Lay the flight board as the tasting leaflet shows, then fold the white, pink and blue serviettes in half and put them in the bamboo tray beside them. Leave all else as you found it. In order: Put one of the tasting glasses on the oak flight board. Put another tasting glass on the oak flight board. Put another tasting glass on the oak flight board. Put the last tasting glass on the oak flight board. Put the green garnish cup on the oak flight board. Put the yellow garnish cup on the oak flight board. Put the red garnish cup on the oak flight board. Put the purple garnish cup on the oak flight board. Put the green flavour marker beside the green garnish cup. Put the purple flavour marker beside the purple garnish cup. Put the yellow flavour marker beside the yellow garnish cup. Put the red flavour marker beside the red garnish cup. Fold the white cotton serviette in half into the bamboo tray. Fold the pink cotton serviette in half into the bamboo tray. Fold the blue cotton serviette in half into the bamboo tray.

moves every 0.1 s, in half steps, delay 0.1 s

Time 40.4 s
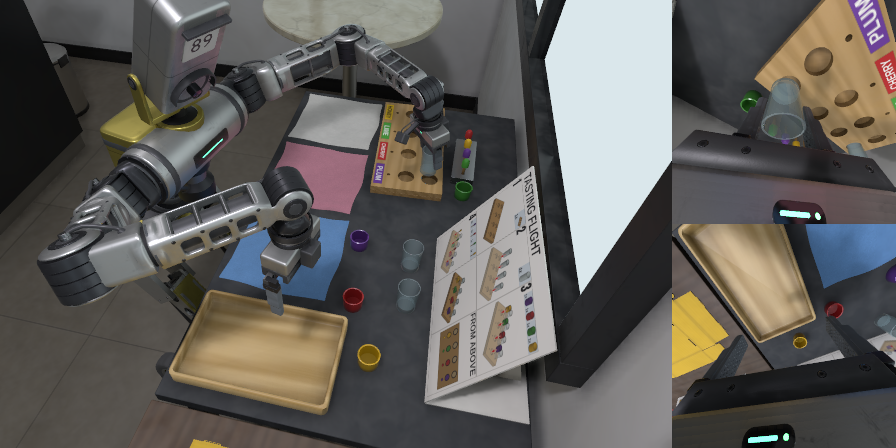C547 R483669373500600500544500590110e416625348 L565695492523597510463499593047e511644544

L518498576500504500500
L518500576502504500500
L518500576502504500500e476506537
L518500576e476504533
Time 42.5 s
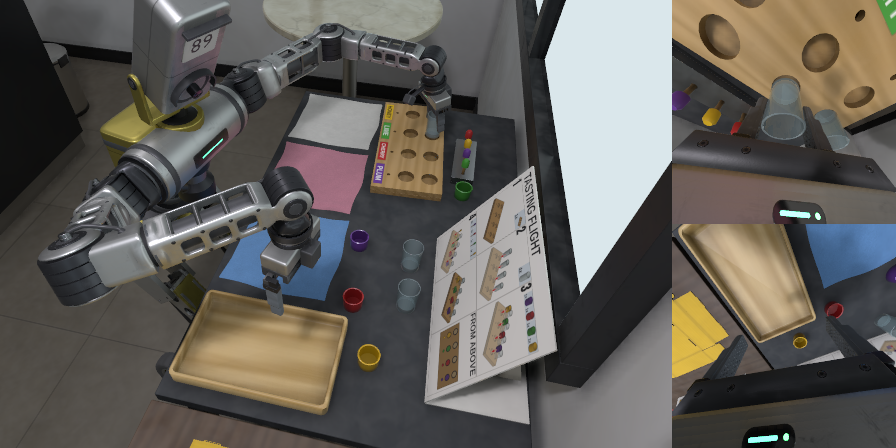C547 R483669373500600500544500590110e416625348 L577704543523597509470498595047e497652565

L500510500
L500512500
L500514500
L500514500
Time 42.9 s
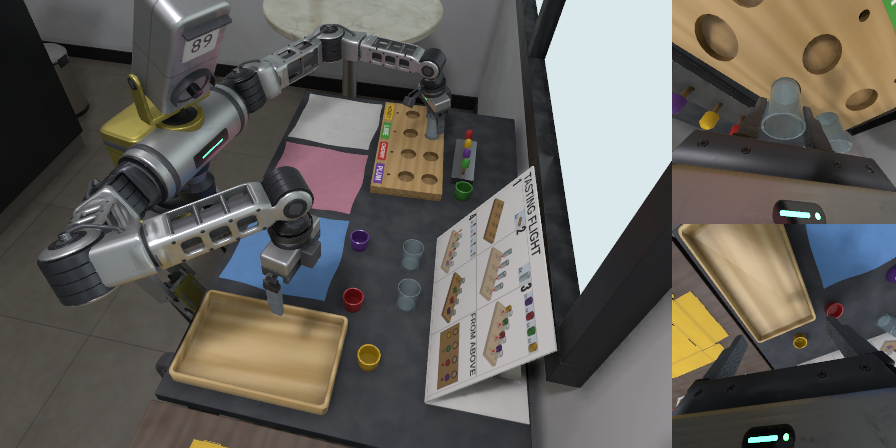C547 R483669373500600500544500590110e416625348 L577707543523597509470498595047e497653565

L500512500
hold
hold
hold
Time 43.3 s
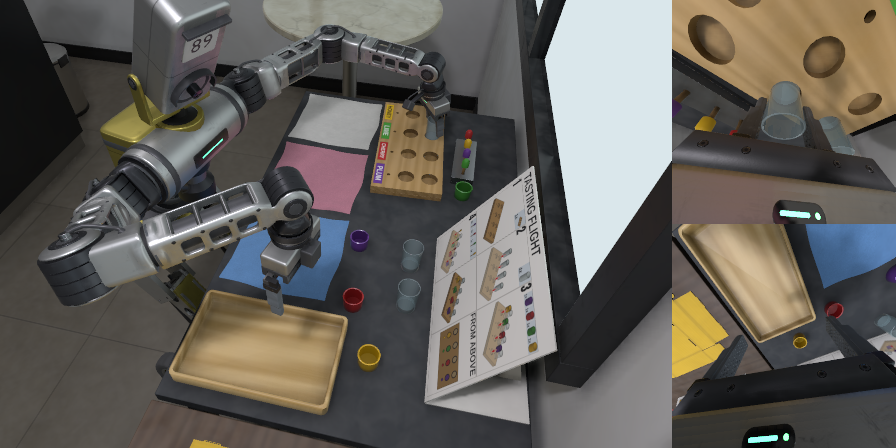C547 R483669373500600500544500590110e416625348 L577709543523597509470498595047e497654565

L500500500500500500525
hold
hold
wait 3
L498490500
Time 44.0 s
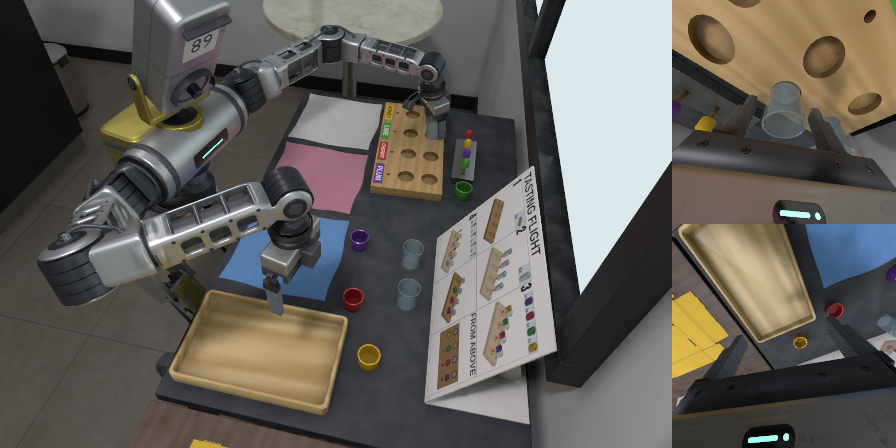C547 R483669373500600500544500590110e416625348 L577709543523597509470498595072e497654565

L496476499
L496464499
L494460499
L494456497
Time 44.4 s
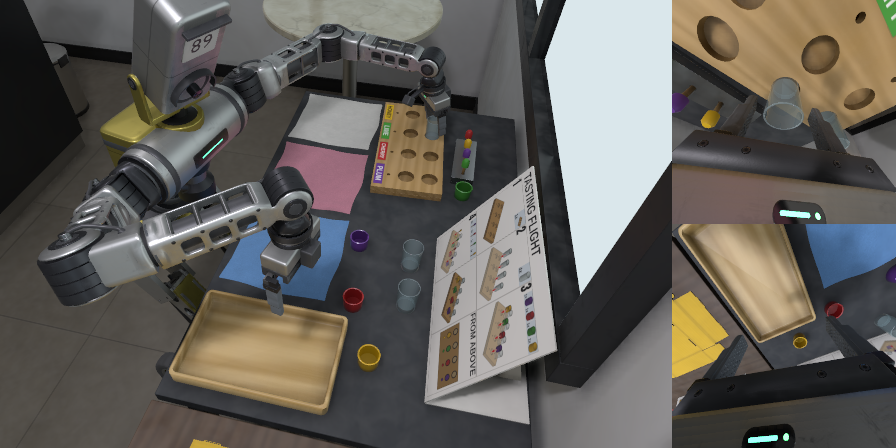C547 R483669373500600500544500590110e416625348 L576704543523597509470498595072e497653565

L495450495
L490442486500502500500e498478498
L486438473500504500500
L482458450500506500500
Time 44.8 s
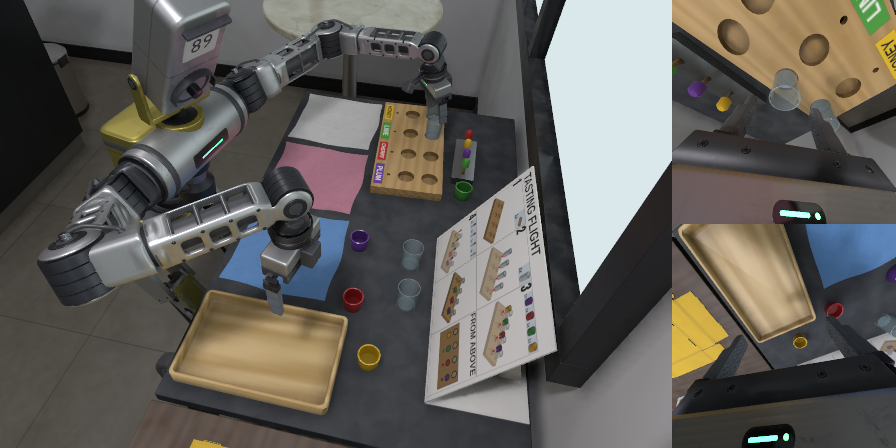C547 R483669373500600500544500590110e416625348 L574693541523597509471498596072e497650565

L477484427500508500500
L475496417500510500500
L475500415498512500500
L477500415498512500500
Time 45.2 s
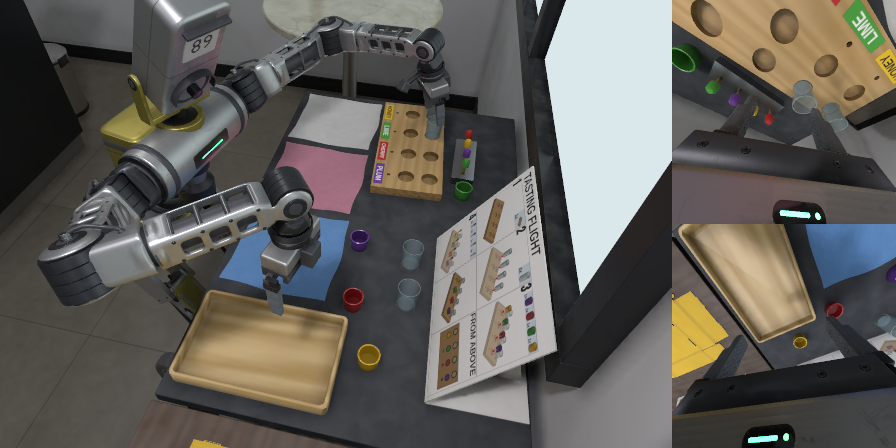C547 R483669373500600500544500590110e416625349 L569687524524597507478498598072e499647562

L477500415500510500500
L475500415500510500500e521486471
L475500415498510502500e522482467
L475500417498512502500e522484465
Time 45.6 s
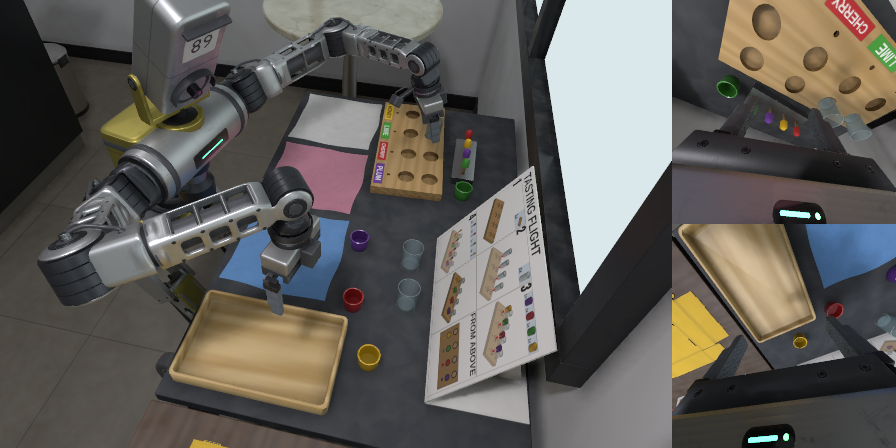C547 R483669373500600500544500590110e416625349 L564687508525597506485498599072e503645557

L475500417498512500500e523486461
L475500415498510500500e523486457
L475500415500510500500
L475500415500512500500
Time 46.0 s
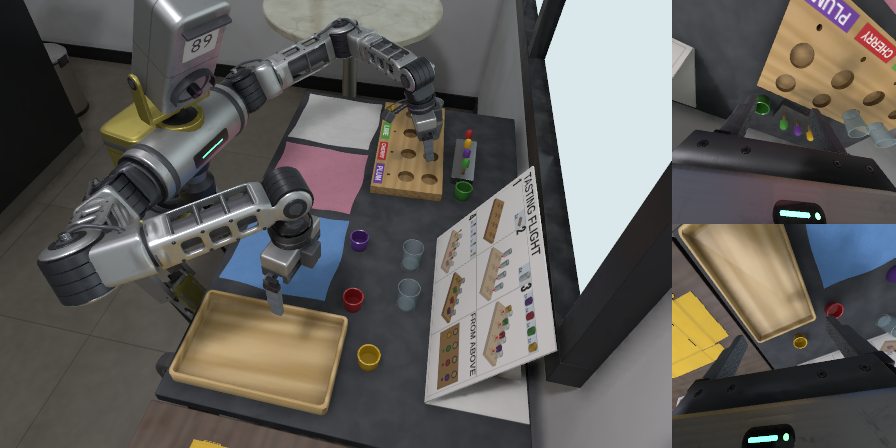C547 R483669373500600500544500590110e416625348 L558687487525597502494499600072e509641546

L477500417498512500500
L477500417498510500500
L475500417500510500500e516484442
L475500415500512500500
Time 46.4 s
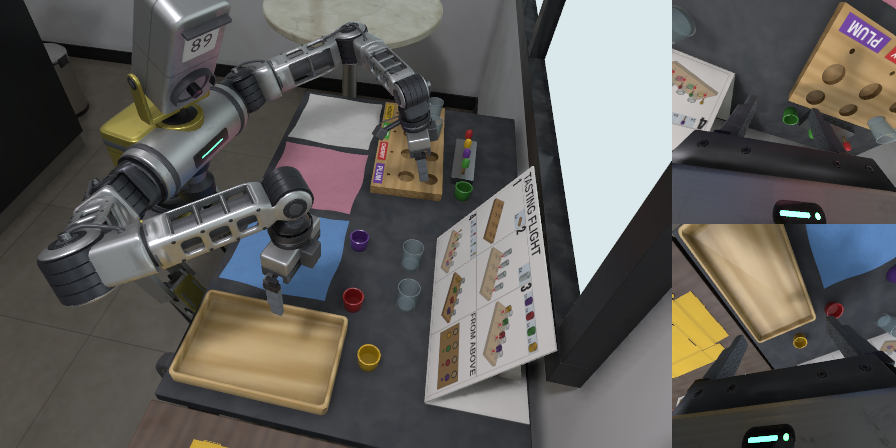C547 R483669373500600500544500590110e416625348 L554687470525597500502499600072e513640537

L475498415498512500500
L475500417498510500500
L475500417498510500500
L475500415498512500500e503492430
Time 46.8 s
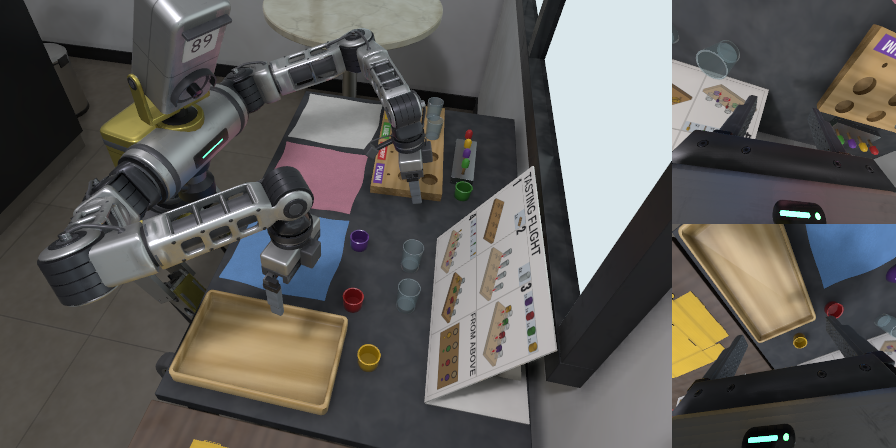C547 R483669373500600500544500590110e416625348 L548687451525597498510500599072e516637522

L477502415500512498500e500494427
L479504418500510498500e496496426
L480512422498510500500
L491530446498508500500
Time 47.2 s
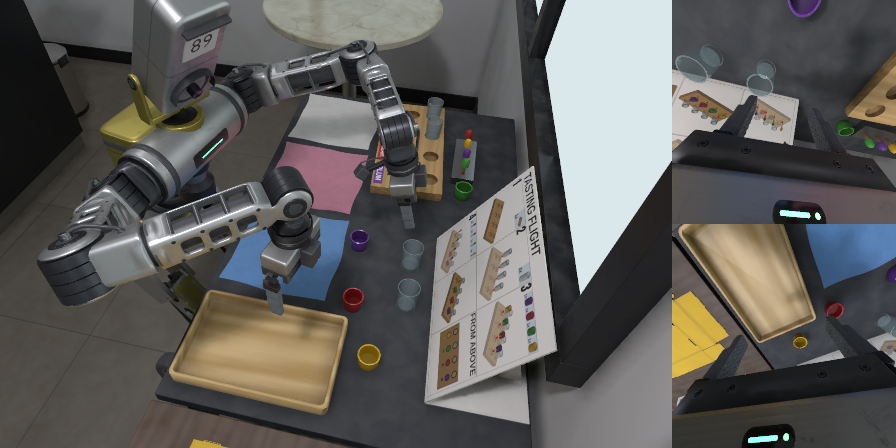C547 R483669373500600500544500590110e416625348 L543687432525597496518500598072e516636506

L503544470
L510540487
L507528497
L504514501
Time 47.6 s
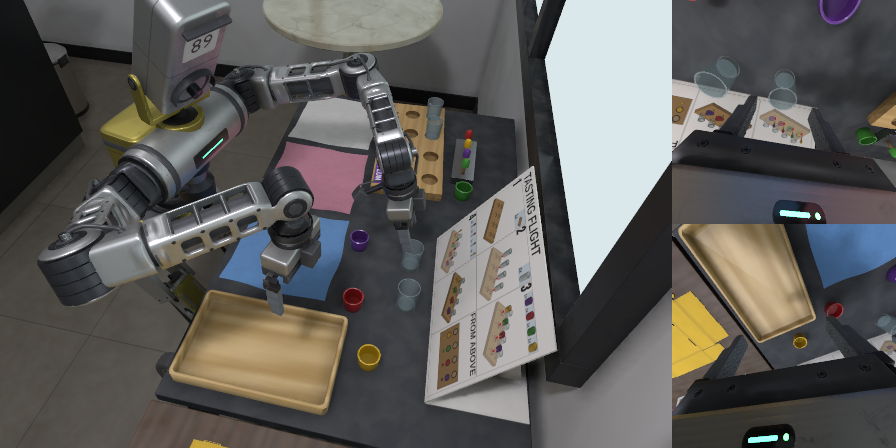C547 R483669373500600500544500590110e416625349 L543696424525597494522500598072e516641498

hold
hold
hold
L502508500
L504518499
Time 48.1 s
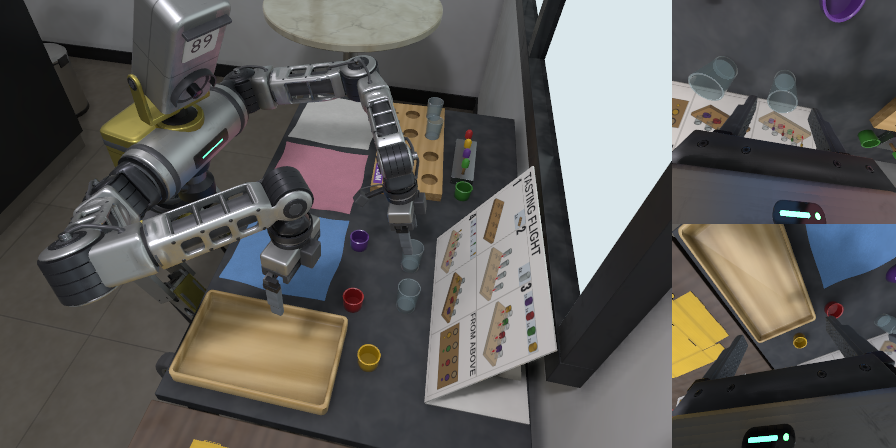C547 R483669373500600500544500590110e416625348 L543697424525597494522500598072e516642498

L507526497
L509530497
L509532497
L509532497
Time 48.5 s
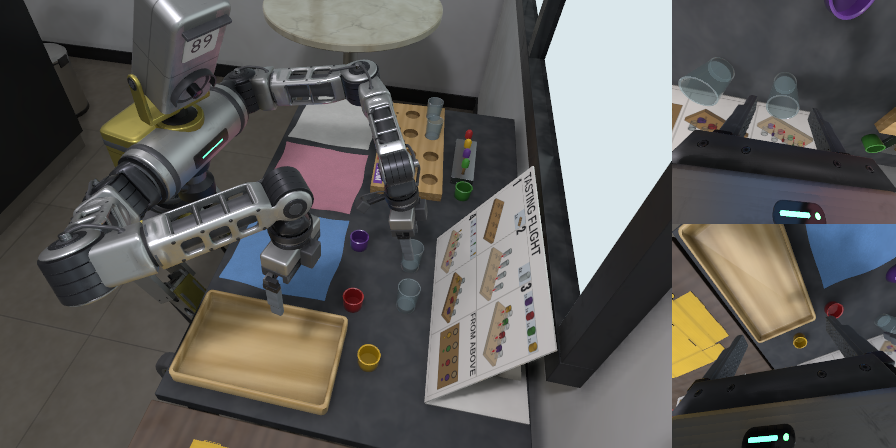C547 R483669373500600500544500590110e416625348 L544702424525597494522500598072e517644498

L509532497
L509532497e501512496
L508526499e501508494
L506520499e501508496
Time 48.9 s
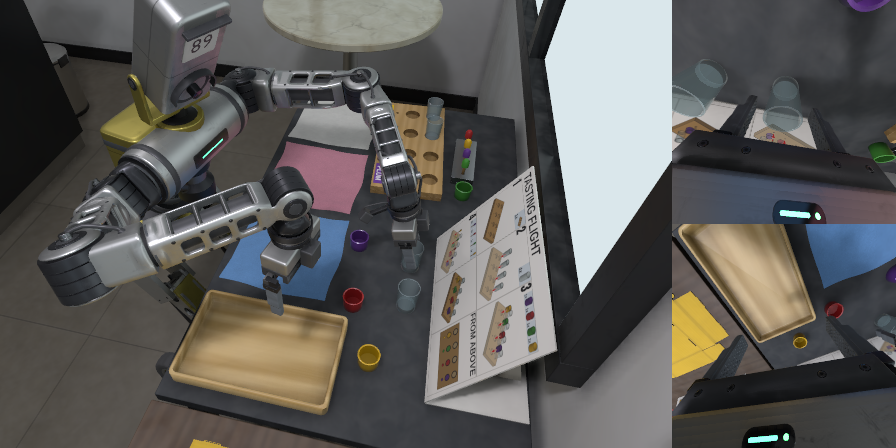C547 R483669373500600500544500590110e416625348 L546709423525597494522500598072e517648496

hold
L500504500
L500500500
hold
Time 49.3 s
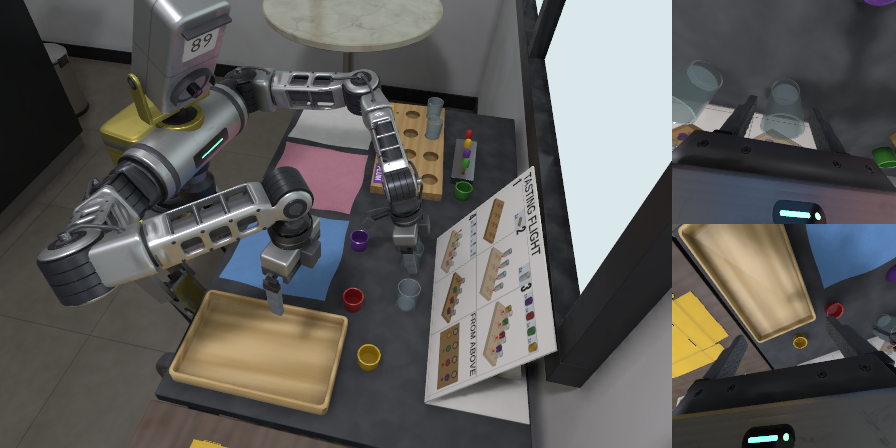C547 R483669373500600500544500590110e416625348 L547712423525597494522500598072e517649496

L500500500500500500496
hold
L500500500502500500496
hold
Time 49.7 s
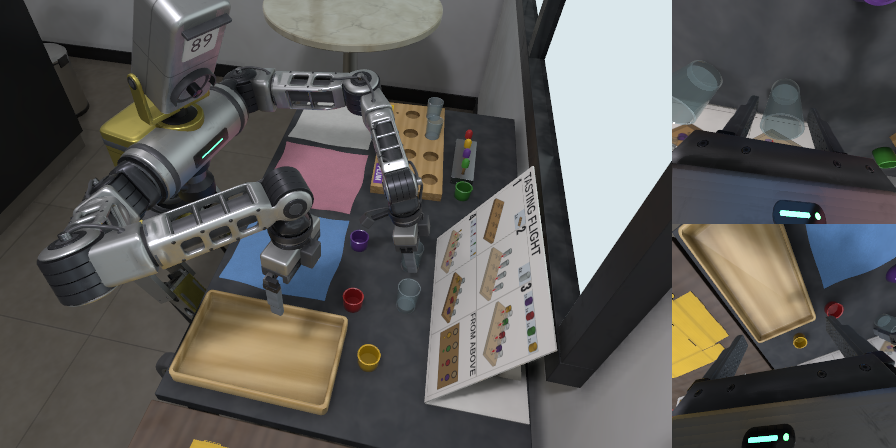C547 R483669373500600500544500590110e416625348 L547712423525597494522500598064e517649496

L500500500500500500496
hold
L500498500500500500496
hold
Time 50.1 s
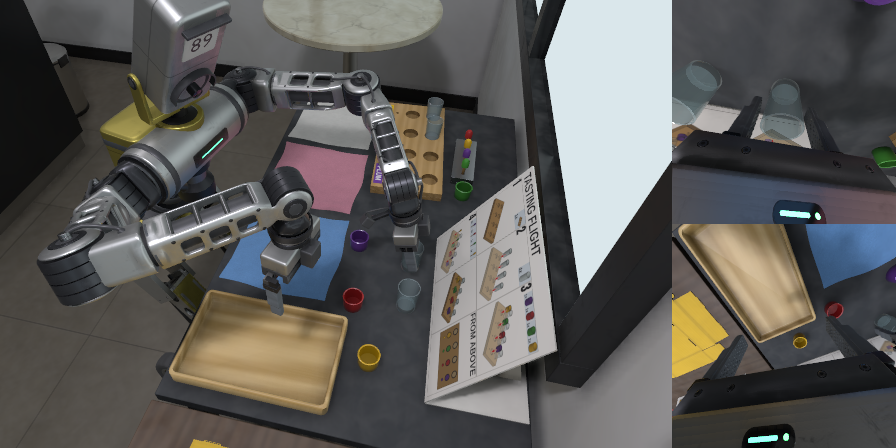C547 R483669373500600500544500590110e416625348 L547712423525597495522500598056e517649496

L500500500500500500496
hold
L500500500500500500496
hold
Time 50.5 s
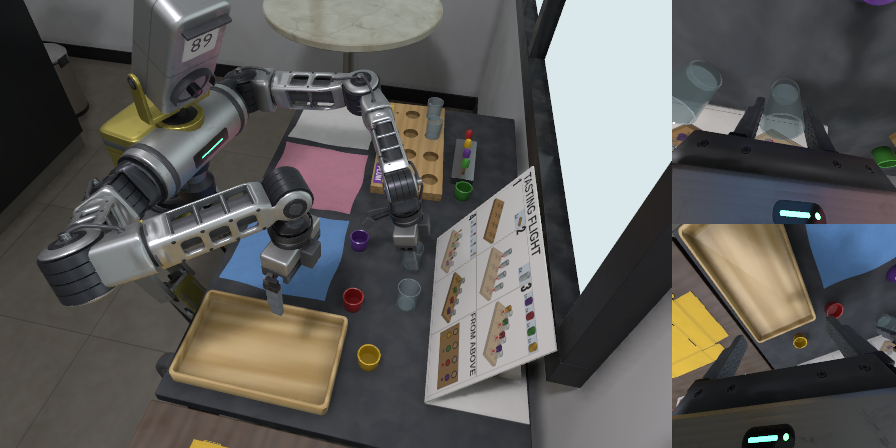C547 R483669373500600500544500590110e416625348 L547712423525597495522500598048e517649496

L500500500500500500496
hold
L500500500500500500496
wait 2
L500490500
L500478500
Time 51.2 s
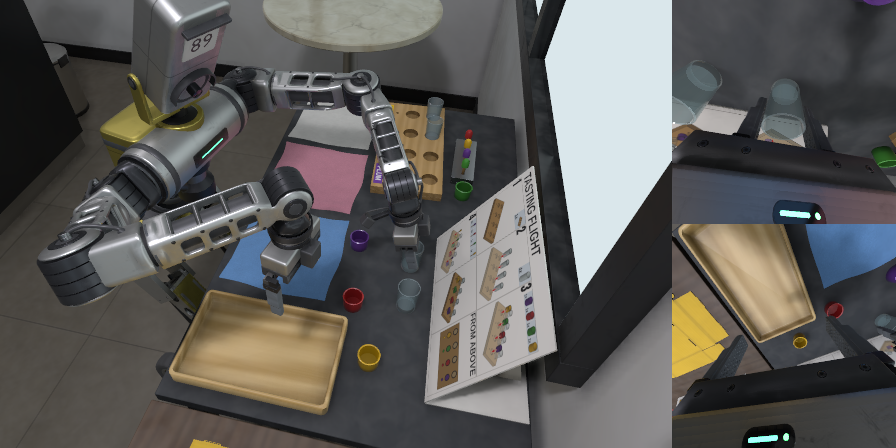C547 R483669373500600500544500590110e416625348 L547711423525597495522500598047e517649496

L500466500
L500460500
L502448502
L503438509
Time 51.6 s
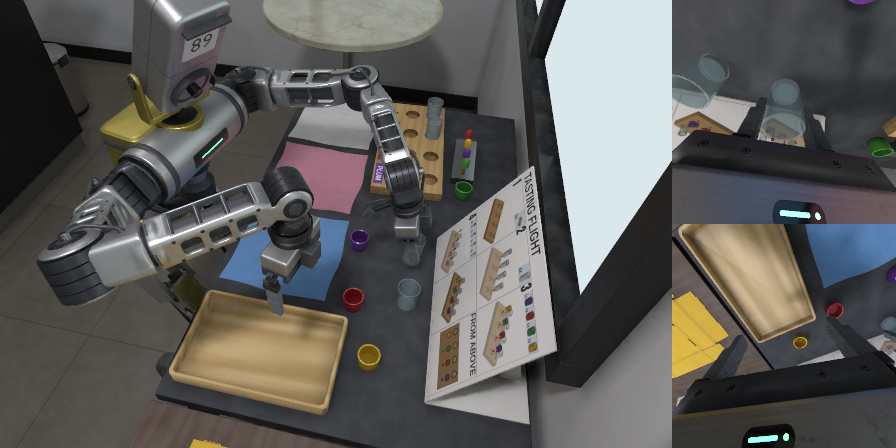C547 R483669373500600500544500590110e416625348 L547702423525597495522500598047e516645496

L509452534500498500500e499470530
L517474559500496500500
L521488572500494502500
L520496576500494502500
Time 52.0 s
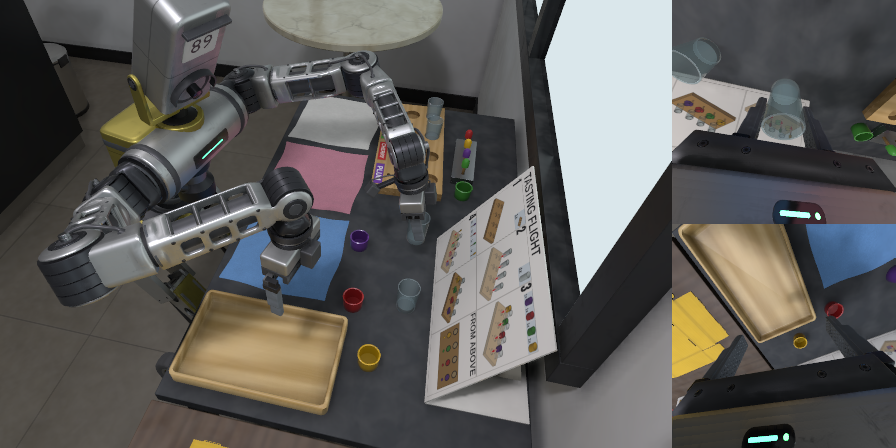C547 R483669373500600500544500590110e416625348 L550695435525597495519500598047e517641507

L520500576502494500500
L520500576502494500500
L520500576500494500500e493496566
L522500578500494500500
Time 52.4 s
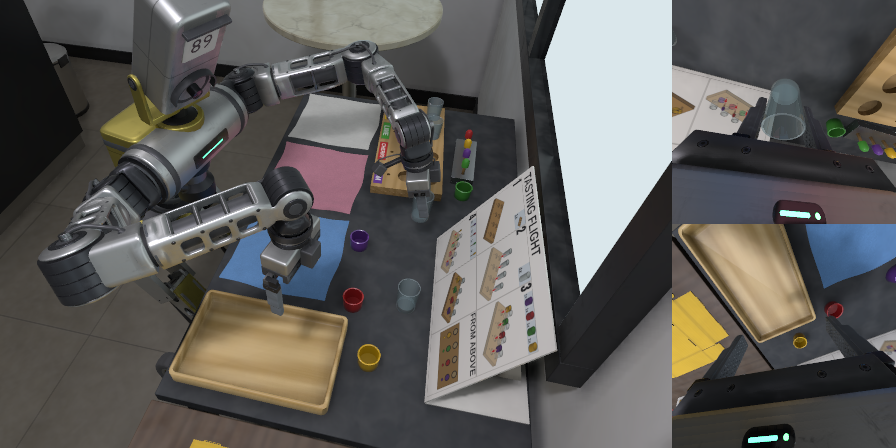C547 R483669373500600500544500590110e416625348 L554695449525597496515500599047e517642518

L520500576502494500500
L520500576502492500500
L520498576500494500500
L522498577500494500500
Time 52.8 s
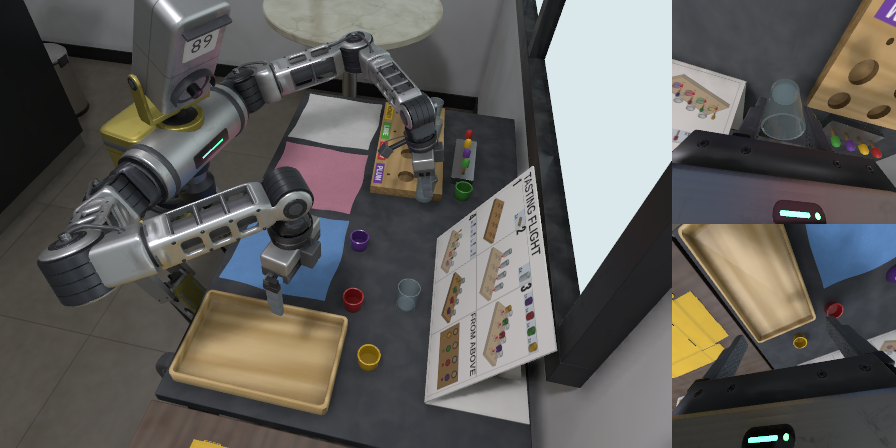C547 R483669373500600500544500590110e416625348 L559695469525597498510500600047e514643535

L522500577502494500500
L520500576502494500500e480502547
L520500576500494500500
L520500576500494500500
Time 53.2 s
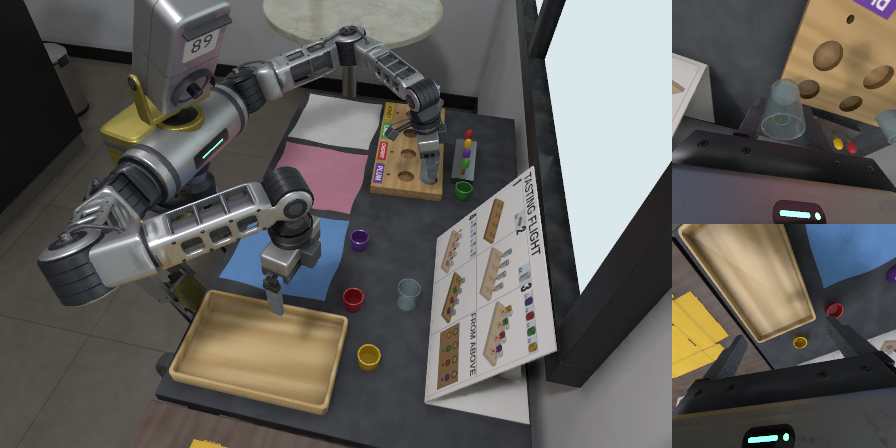C547 R483669373500600500544500590110e416625348 L563695484525597499506499600047e511644543

L520500578502492500500
L520500578502492500500
L522500577500494500500
L522500575500494500500
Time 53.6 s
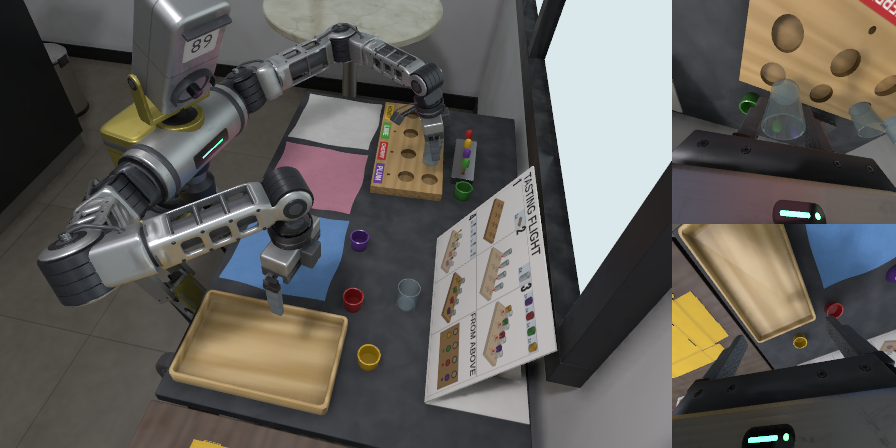C547 R483669373500600500544500590110e416625348 L568695501525597501501499600047e506647553

L519504572502494500500
L516508563502494500500e484506522
L511518542e487504516
L507526521e492504509
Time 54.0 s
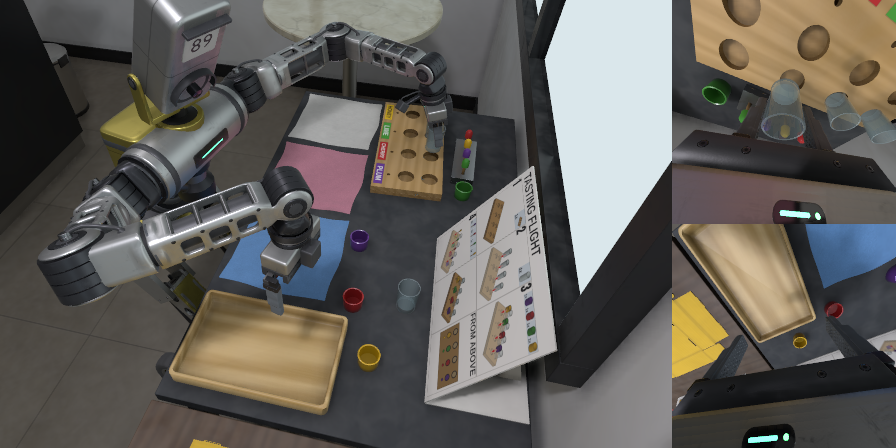C547 R483669373500600500544500590110e416625348 L572697516524597503496498600047e502649559

L503526507
L500522500
L498520500
L500516500
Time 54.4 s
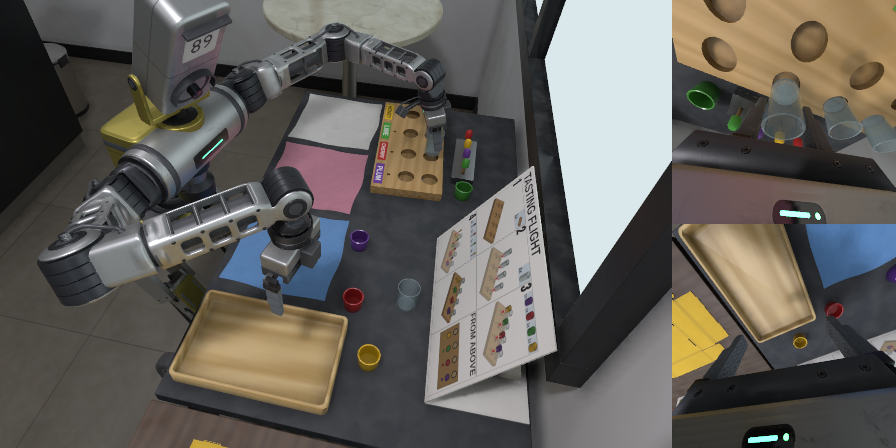C547 R483669373500600500544500590110e416625348 L572703518524597503496498600047e501650560

L500510500
hold
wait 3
L500502502
L500504502
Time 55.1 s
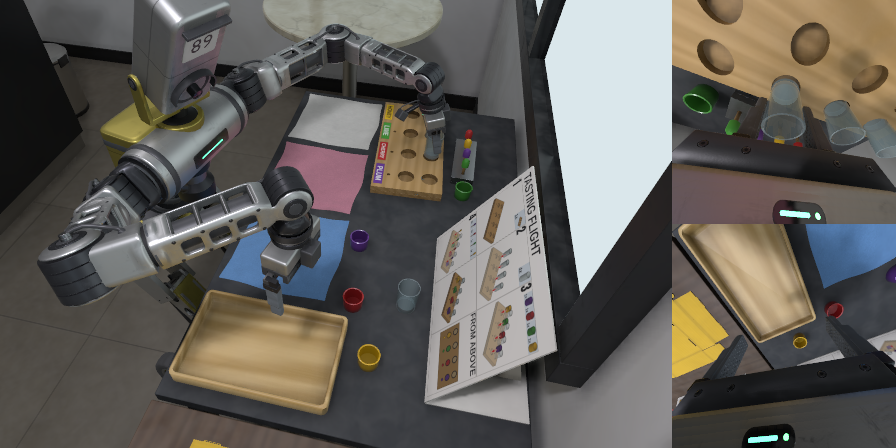C547 R483669373500600500544500590110e416625348 L572704518524597503496498600047e501651560

L500508500
L500510500
L500510500
L500510500
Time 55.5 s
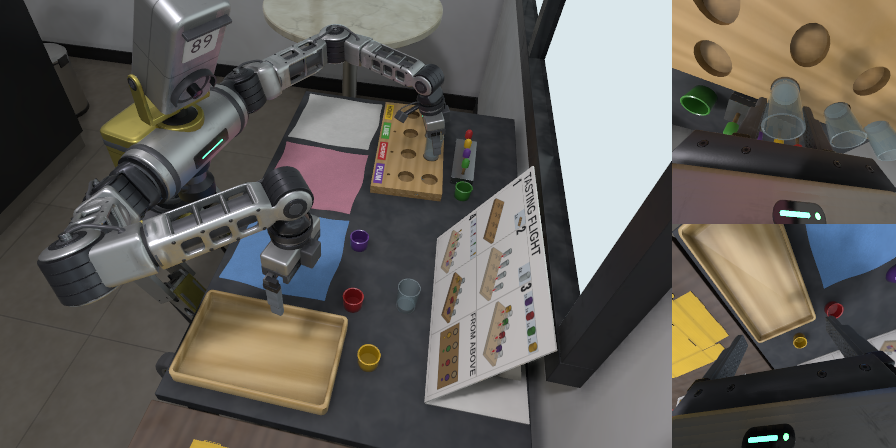C547 R483669373500600500544500590110e416625348 L572706518524597503496498600047e501651560

L500510500
L500510500
L500508500
hold
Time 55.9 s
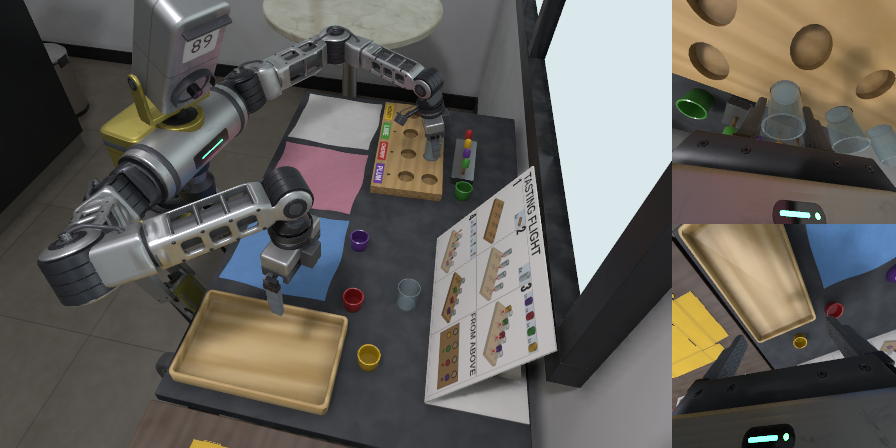C547 R483669373500600500544500590110e416625348 L572708518524597503496498600047e502652560

hold
hold
L500500500498500500525
hold
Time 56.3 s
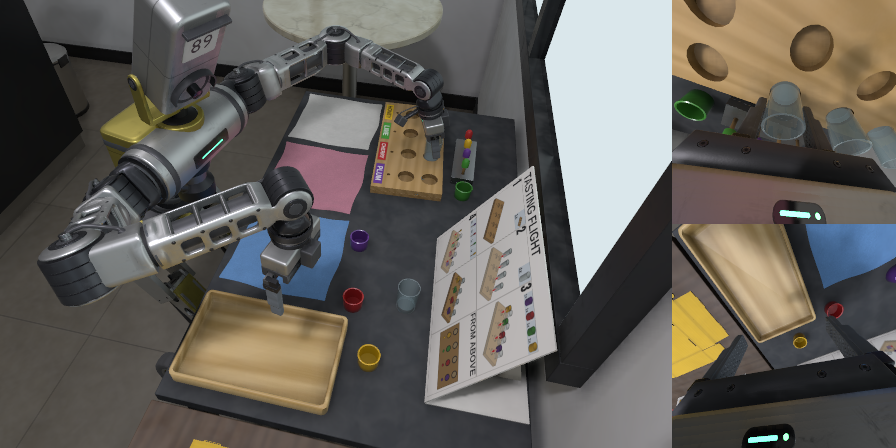C547 R483669373500600500544500590110e416625348 L572709518525597502496499600064e501652560

hold
hold
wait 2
L498490500
L496476499
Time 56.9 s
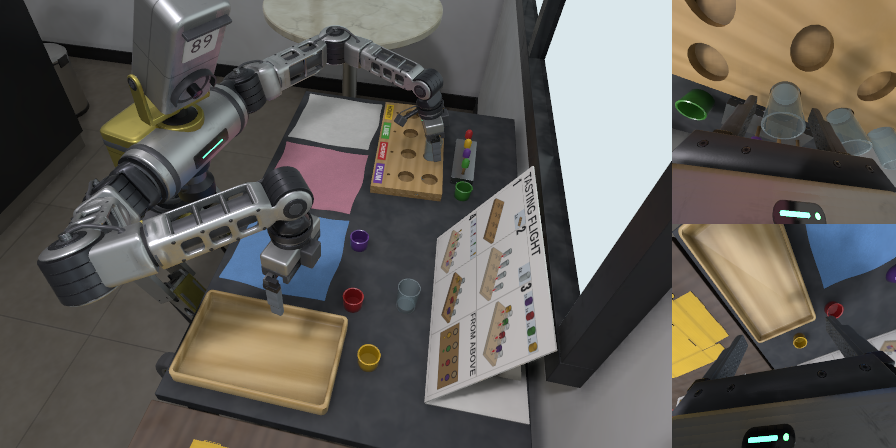C547 R483669373500600500544500590110e416625348 L572709518524597502496499600072e501652560

L496464499
L494458499
L494454499
L494450497
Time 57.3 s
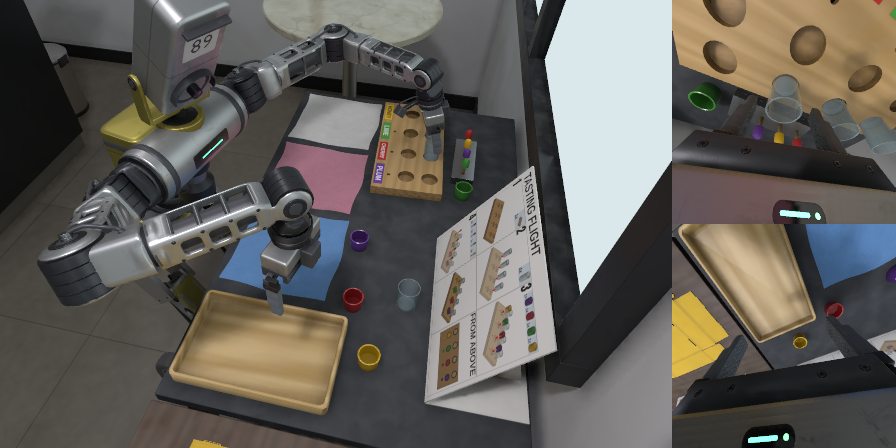C547 R483669373500600500544500590110e416625348 L571701518525597502496499600072e501651561

L490442488500502500500
L486438475500504500500e504474490
L480458448500508500500
L476484425500512498500
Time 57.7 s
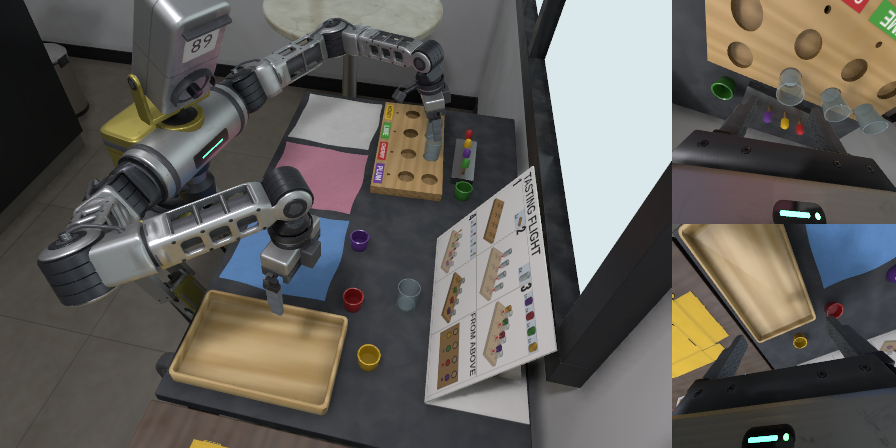C547 R483669373500600500544500590110e416625348 L569688514525597501498499600072e501647560

L475498415500514498500
L475500415498516498500
L475500415498516498500
L475502415498514500500e523484459
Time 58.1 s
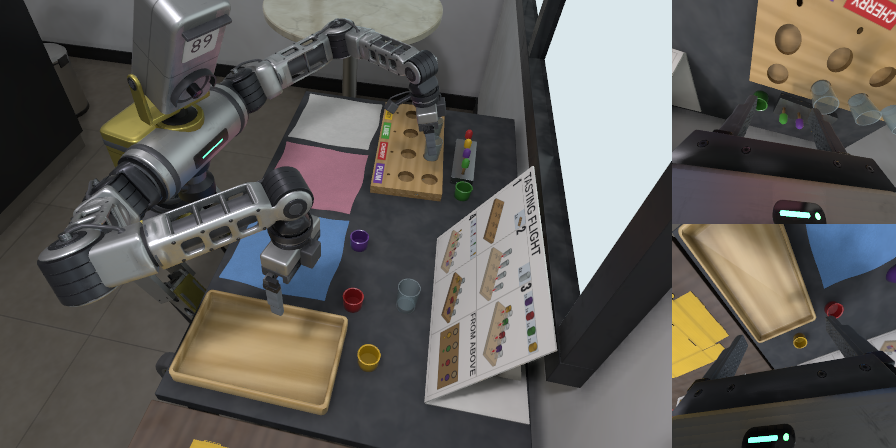C547 R483669373500600500544500590110e416625348 L563687495526596498510499600072e505644554

L476500413498514500500
L475500415498514498500
L475502415498514498500
L475500415498514498500
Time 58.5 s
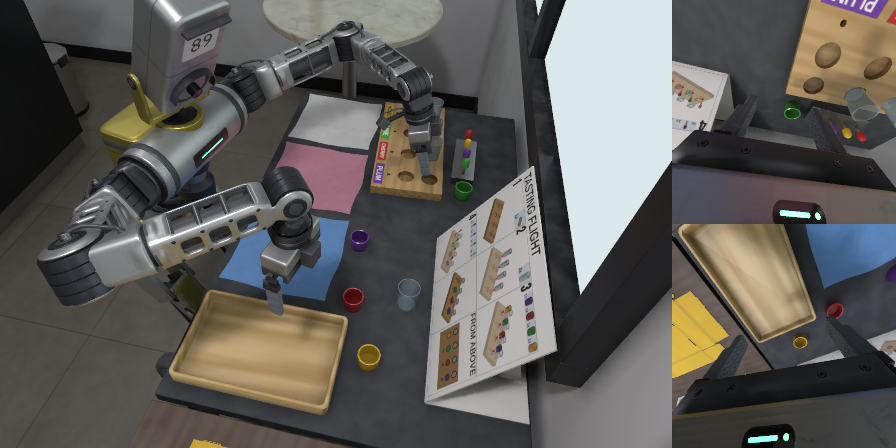C547 R483669373500600500544500590110e416625348 L557687476527596495520500598072e510642544

L475500415500516498500e517486444
L475500415498516498500e516486440
L475500415498514498500e514490439
L475500415498514500500e512492437
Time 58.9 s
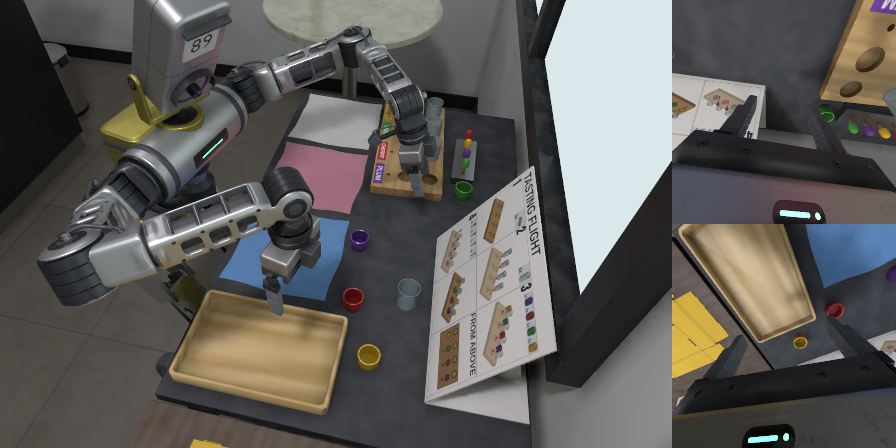C547 R483669373500600500544500590110e416625348 L552687457528596491531500595072e514639532

L475500415498514500500e509492435
L475500415498514498500
L473500415498514498500
L473500415498516498500
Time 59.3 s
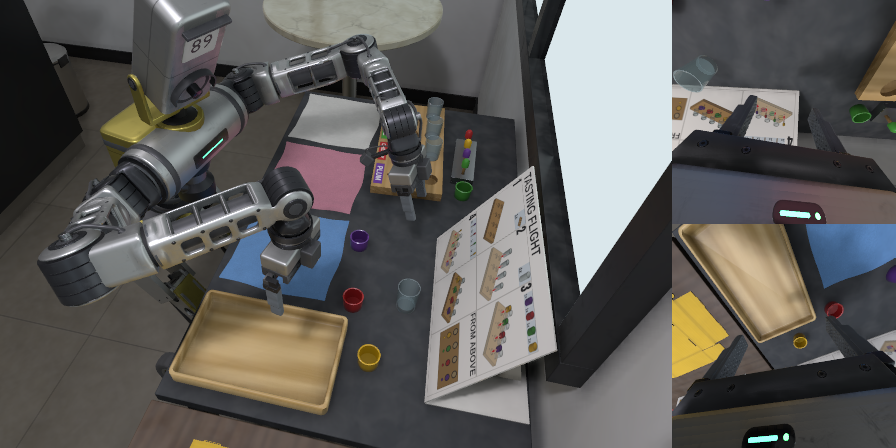C547 R483669373500600500544500590110e416625348 L546687438528595487541500591072e516638517

L475500415498516498500
L475500415498514498500
L475500415498514498500e488496427
L475502415498514498500
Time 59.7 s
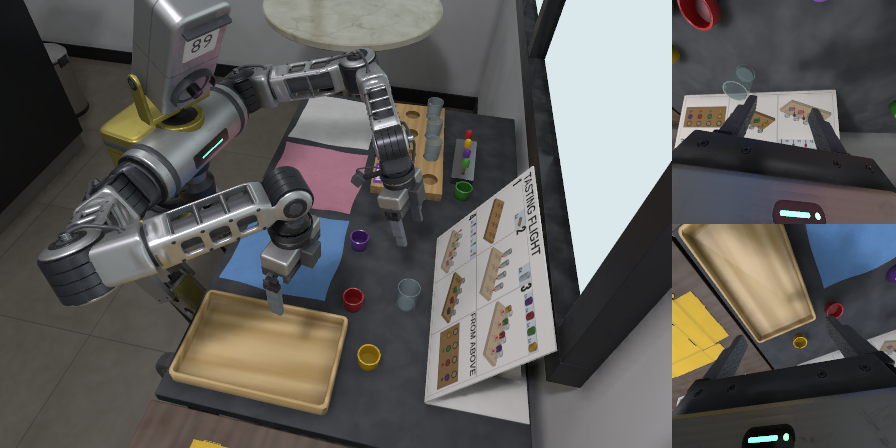C547 R483669373500600500544500590110e416625349 L541687418527595483552500586072e516638501

L477506417498514498500
L482516422498514498500
L495532442
L505546466500504500500
